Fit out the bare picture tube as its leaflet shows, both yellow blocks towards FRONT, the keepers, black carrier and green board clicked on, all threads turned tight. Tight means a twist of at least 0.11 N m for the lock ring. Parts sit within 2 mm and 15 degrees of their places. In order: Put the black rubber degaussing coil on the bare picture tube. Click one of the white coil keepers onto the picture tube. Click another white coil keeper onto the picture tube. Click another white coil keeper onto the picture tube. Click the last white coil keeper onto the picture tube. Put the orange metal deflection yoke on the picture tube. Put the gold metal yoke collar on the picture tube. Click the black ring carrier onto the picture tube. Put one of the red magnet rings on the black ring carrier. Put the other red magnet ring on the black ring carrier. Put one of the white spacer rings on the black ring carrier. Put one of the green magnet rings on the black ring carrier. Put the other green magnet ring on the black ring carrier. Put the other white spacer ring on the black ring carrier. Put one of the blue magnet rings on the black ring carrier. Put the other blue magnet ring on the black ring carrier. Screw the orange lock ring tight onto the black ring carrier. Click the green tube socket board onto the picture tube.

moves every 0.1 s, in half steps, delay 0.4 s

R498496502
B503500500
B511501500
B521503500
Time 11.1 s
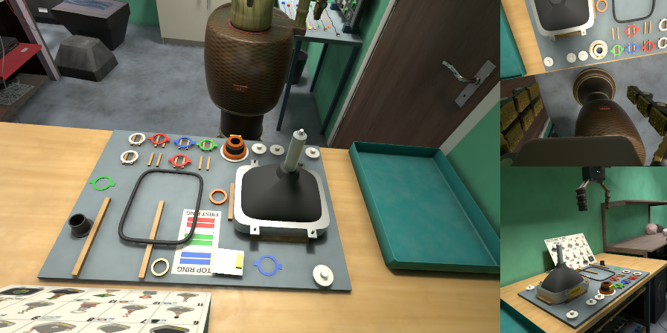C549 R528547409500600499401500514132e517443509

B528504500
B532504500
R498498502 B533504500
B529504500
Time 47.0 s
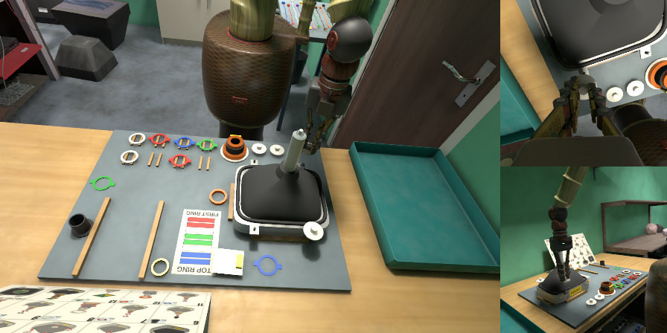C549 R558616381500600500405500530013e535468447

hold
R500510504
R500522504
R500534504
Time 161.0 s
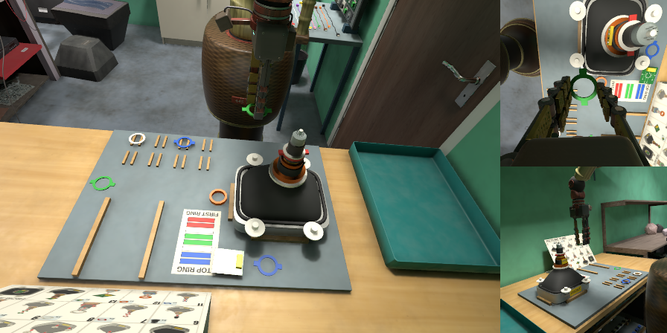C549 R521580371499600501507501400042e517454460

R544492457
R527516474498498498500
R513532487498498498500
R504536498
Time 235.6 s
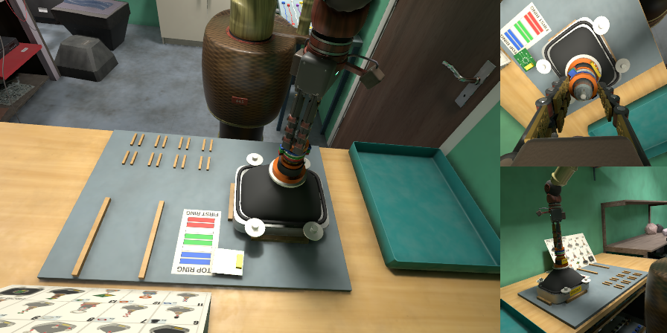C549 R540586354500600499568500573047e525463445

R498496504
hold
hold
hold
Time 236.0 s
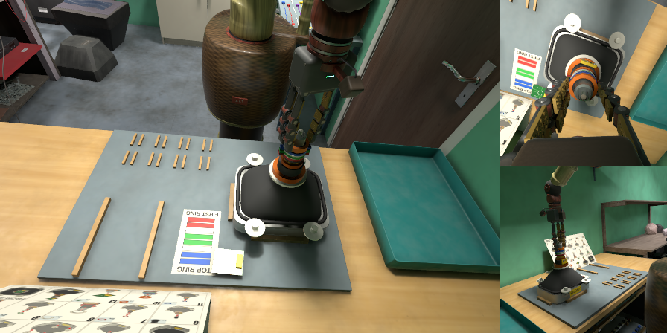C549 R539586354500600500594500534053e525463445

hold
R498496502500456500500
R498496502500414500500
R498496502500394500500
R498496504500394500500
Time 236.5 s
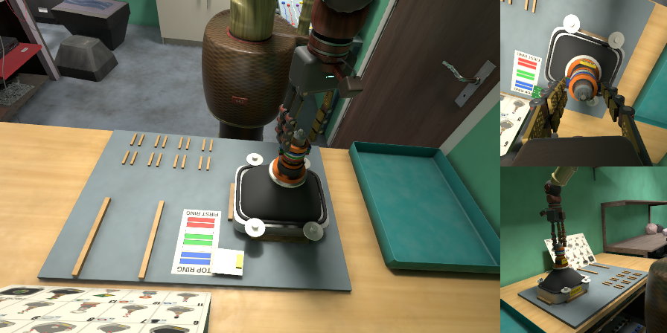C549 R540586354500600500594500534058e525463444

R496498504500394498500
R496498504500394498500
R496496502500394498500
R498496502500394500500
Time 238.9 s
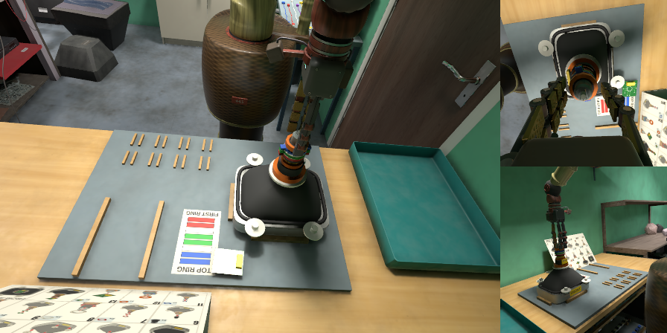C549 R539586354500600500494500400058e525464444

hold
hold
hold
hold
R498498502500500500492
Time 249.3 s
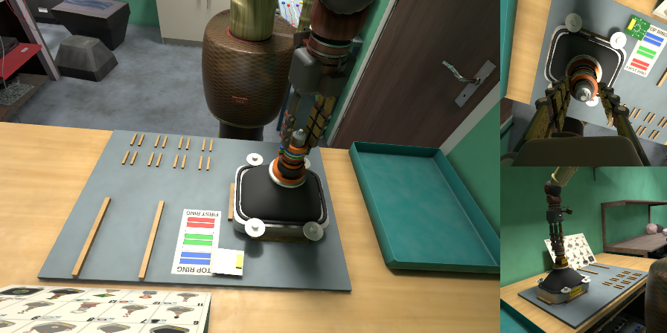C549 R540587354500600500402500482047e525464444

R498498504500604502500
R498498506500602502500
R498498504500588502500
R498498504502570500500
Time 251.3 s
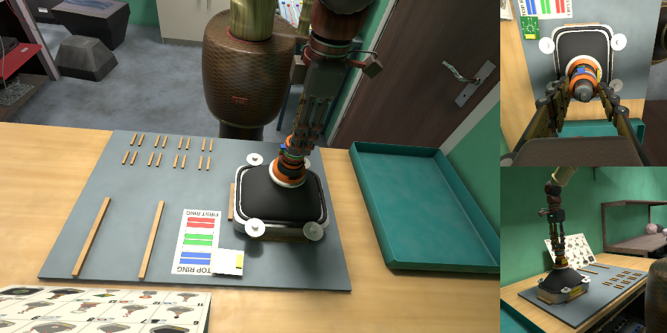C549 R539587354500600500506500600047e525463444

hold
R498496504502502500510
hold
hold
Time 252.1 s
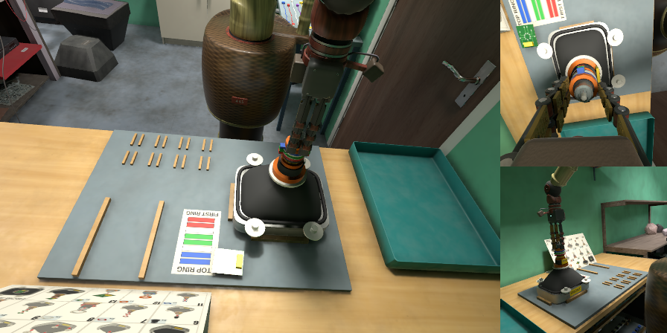C549 R539587354500600500515500599048e525463444

R498498502
hold
hold
hold
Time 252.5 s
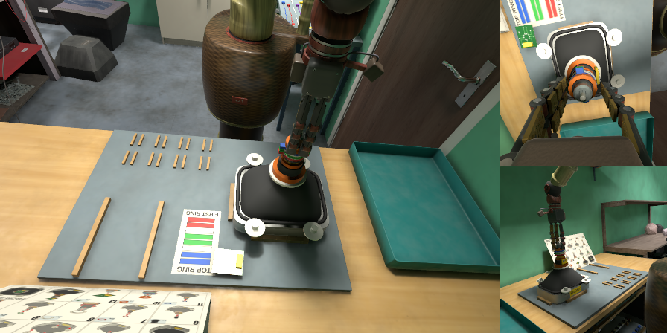C549 R539587354500600500515500599057e525463444

R498482502
R498468502500500500514
R496450502
R490442503500498500500
R478448501
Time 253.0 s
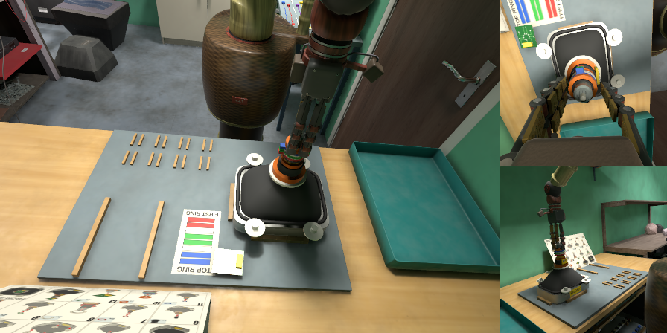C549 R539587354500600500515500599058e525463444

R464464498500498500500
R450492493500498500500
R437516486500498500500
R431544478500498500500
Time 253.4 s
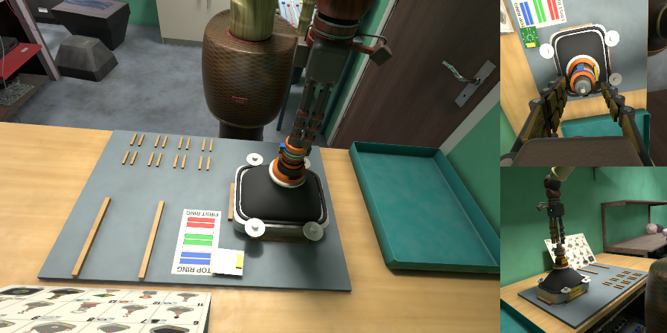C549 R538577354500600500515500599065e523460448

R428560470500498500500
R436574466500498500500
R444578459498498500500
R451582455498496500500
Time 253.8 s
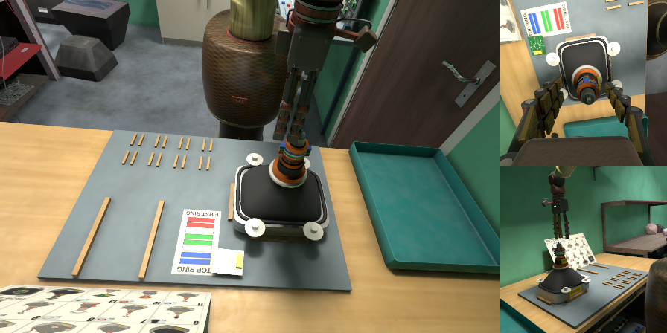C549 R527577351500600500513500599072e519462444

R459582452
R467584450
R473584445498498502500
R479584443
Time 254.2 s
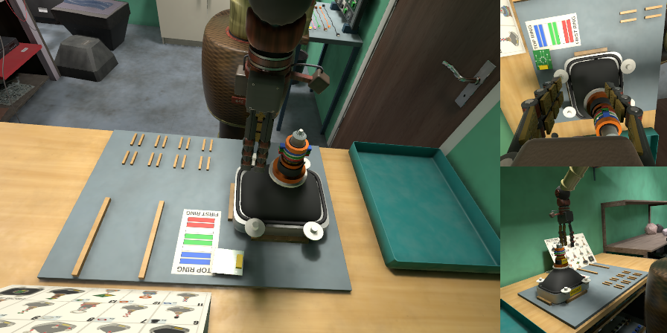C549 R514593343501600501512499599072e514472432

R484584439496498500500
R490582438496498500500
R497578440496496500500
R503566446
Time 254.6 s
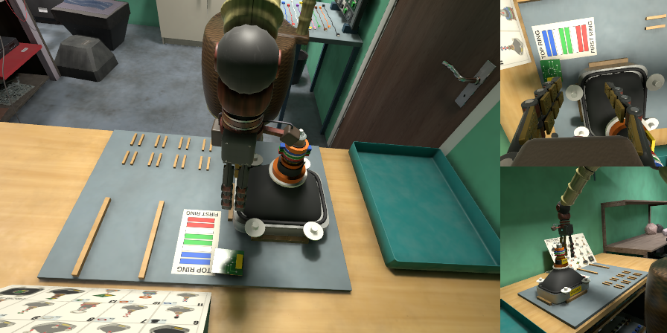C549 R507612331500600502510498599072e511488418

R505552454
R506534468498498500500
R507520480
R503506490
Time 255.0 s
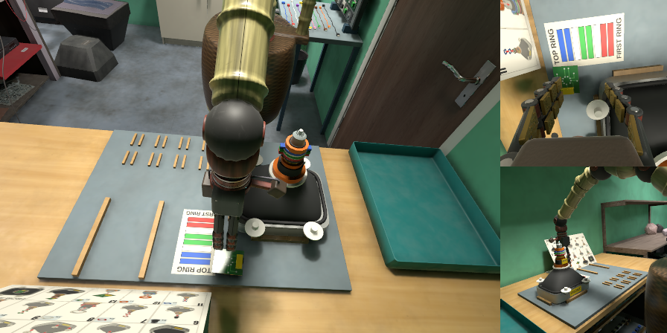C549 R506630318500600501508499600072e510507407

hold
hold
hold
hold
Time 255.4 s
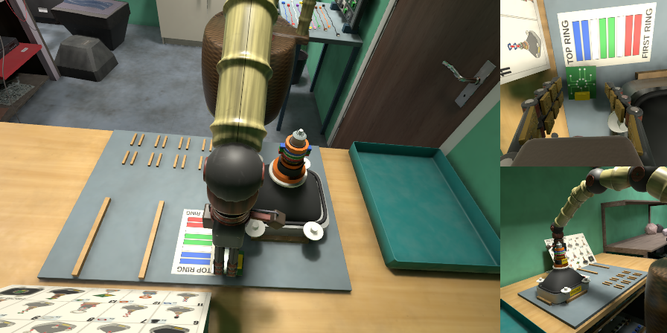C549 R507637311500600501507499600072e510515403

hold
R500496502
R500496500
hold
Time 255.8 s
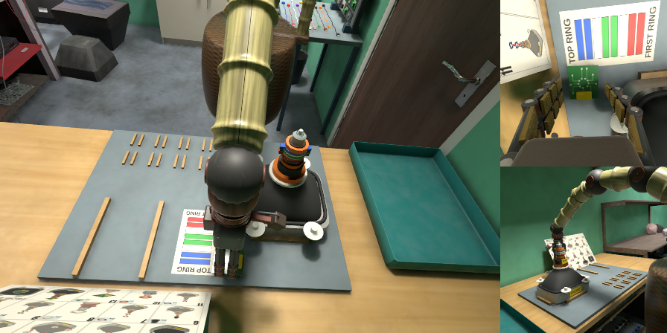C549 R507637311500600500507500600072e510515403

hold
hold
R500506504
R502516504
R502528504
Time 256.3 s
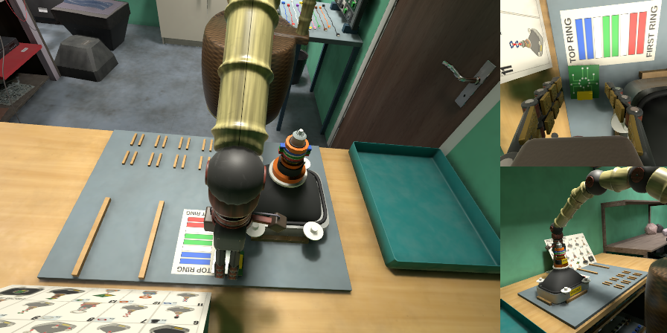C549 R507637311500600500507500600072e510515403

R500532502
R498530504
R498518504
hold
R498498504
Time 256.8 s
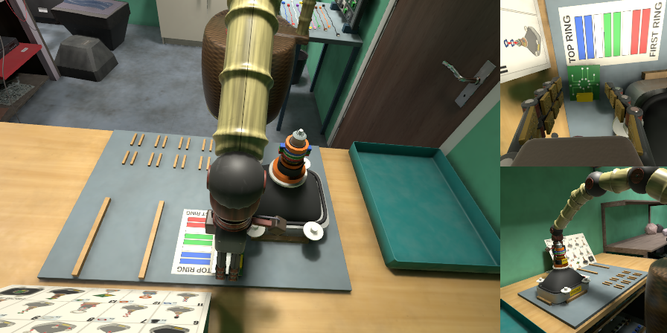C549 R508642311500600500507500600072e511519402

hold
R498498502500502500477
hold
hold
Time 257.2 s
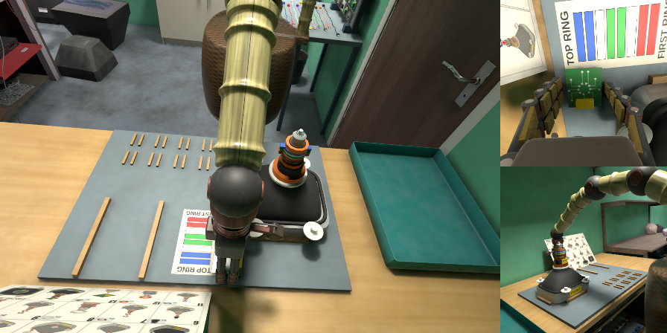C549 R508646311500600500507500600072e511521401

hold
hold
hold
hold
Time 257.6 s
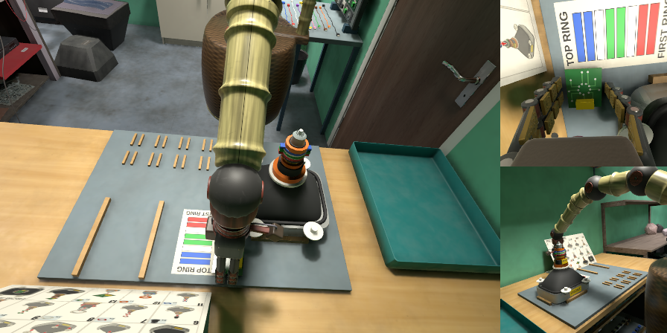C549 R507646311500600500508500600071e510521401

hold
hold
hold
hold
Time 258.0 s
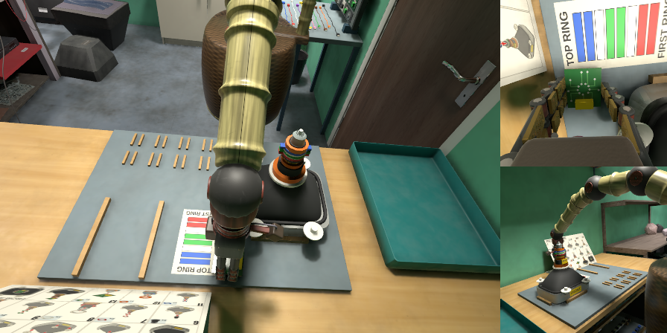C549 R508646311500600500508500600057e510521401

hold
R498480504498496500500
R498462504498490500500
R498438504500480500500
R496424506502472500500
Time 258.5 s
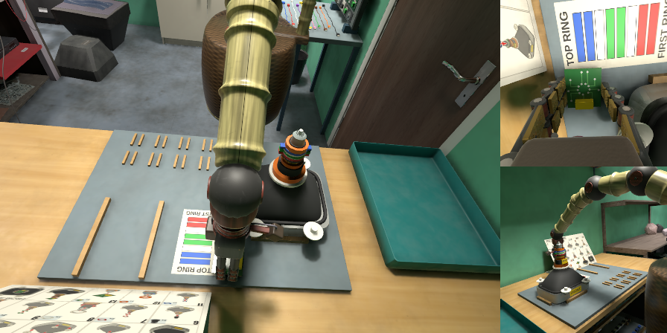C549 R508646311500600500508500600056e510521401

R493404510500468500500
R489392519500468500500
R485386525500466498500
R482386531502466500500
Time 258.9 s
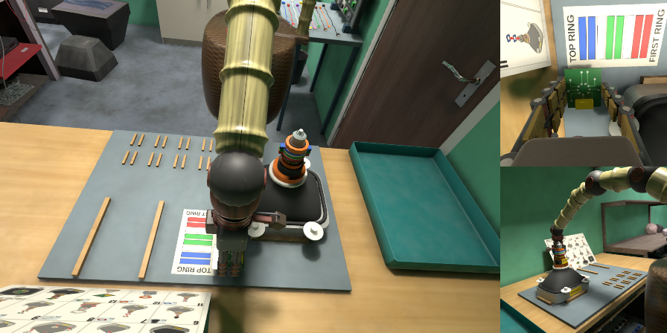C549 R507635311500600500494500600056e511513404

R476390537502468500500
R474392544502468500500
R471398552502466500500
R471400558502466500500
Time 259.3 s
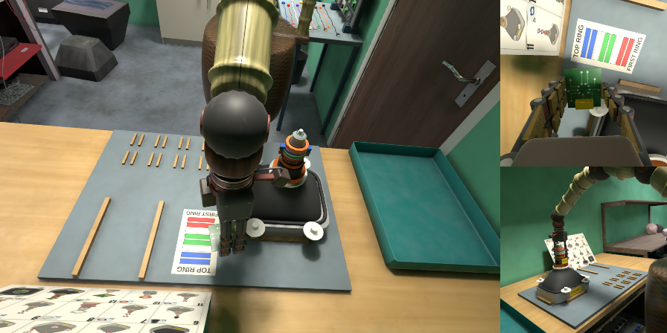C549 R505613316500600499470501595056e509496412

R472404566502468500500
R474408572502468500500
R479416579502468500500
R487422585502466500500
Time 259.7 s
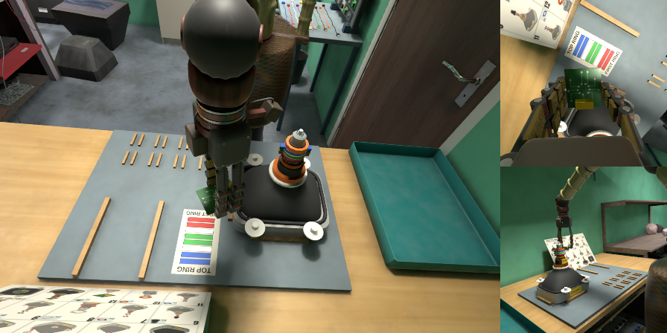C549 R499592326500600499448501585056e507480424

R503434586502466500500
R521448581502468500500
R544468568504468500500
R565482552504466500500
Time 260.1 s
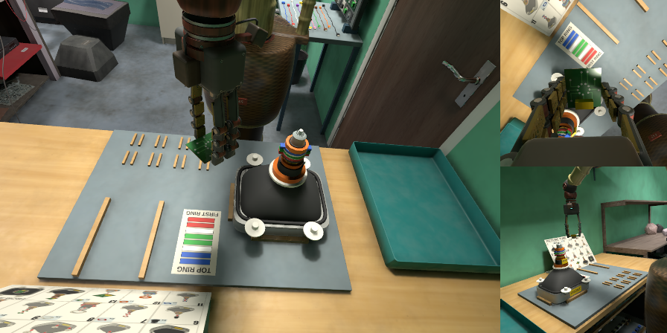C549 R495574342500600499429501570056e507464440

R588498533502466500500
R603506518500466500500
R608514504502468498500
R606514492500468498500
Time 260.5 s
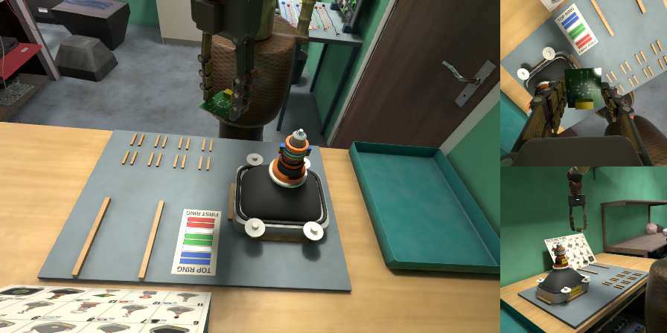C549 R504567356500600500414500551056e511456453

R591514485500468498500
R573512486500466498500
R549508489500466498500
R532504492498470498500
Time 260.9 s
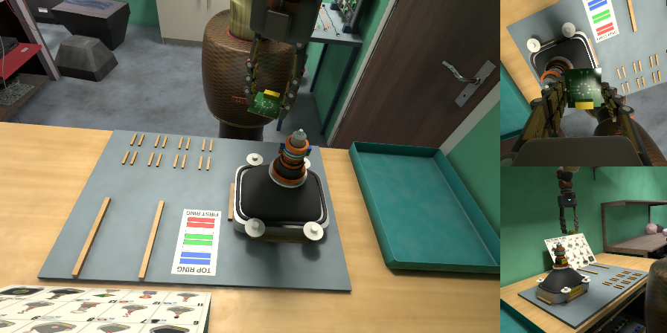C549 R526569357499600500404499528056e519456453

R514498497498482498500
hold
R498496502
hold
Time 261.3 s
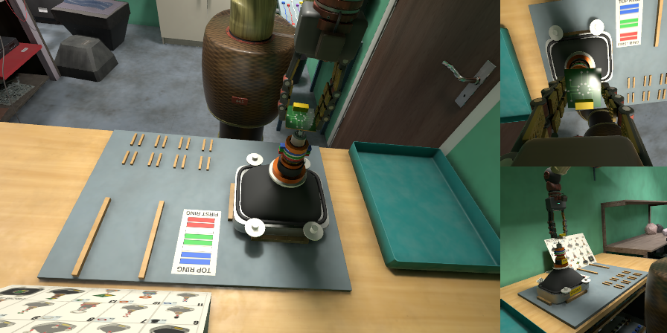C549 R539572354499600500400499504056e524459449

hold
R498506502
R498514502
R498516502
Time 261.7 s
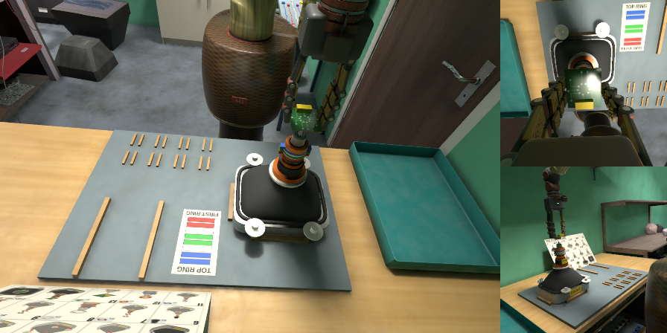C549 R539572354500600500400500502056e524459449

R498512502
R496506502
hold
hold
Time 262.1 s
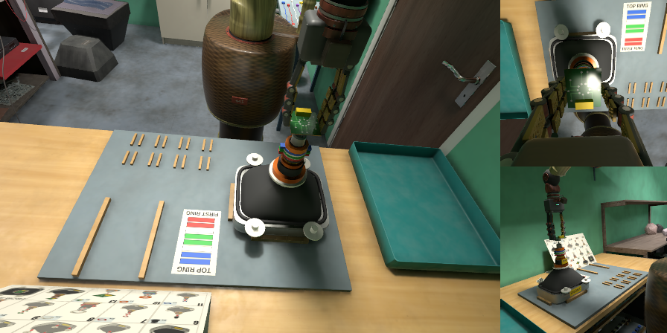C549 R540575354500600500400500502056e524460448

hold
R498504502
R498514502
R498520502
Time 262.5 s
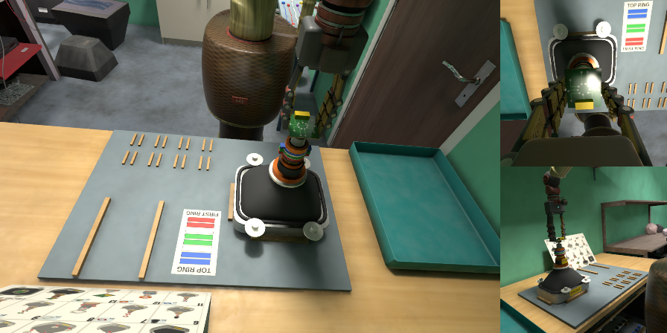C549 R539576354500600500400500502056e524460447

R498520502
R498528502
R498536502
hold
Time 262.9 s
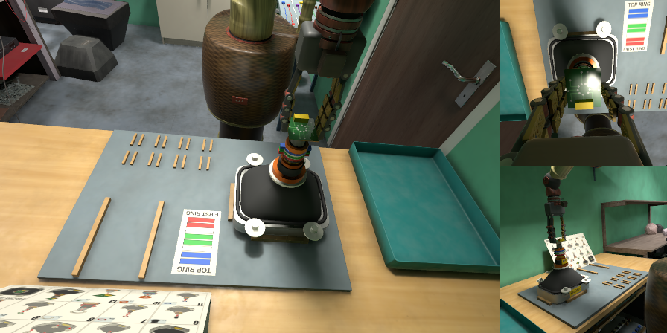C549 R539578354500600500400500502056e524461447

Re503508480
hold
hold
R498520500
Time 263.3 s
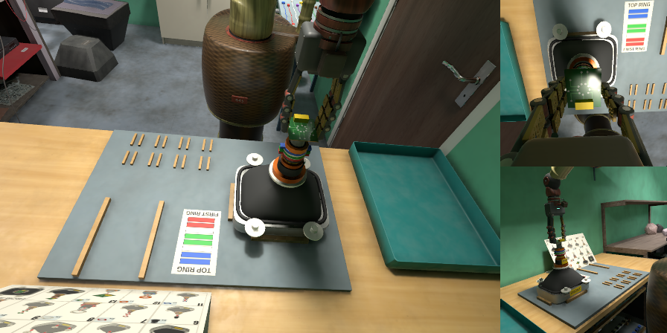C549 R540578354500600499400500502056e525462445

R498506500
R498500500
R498494500
R498492500
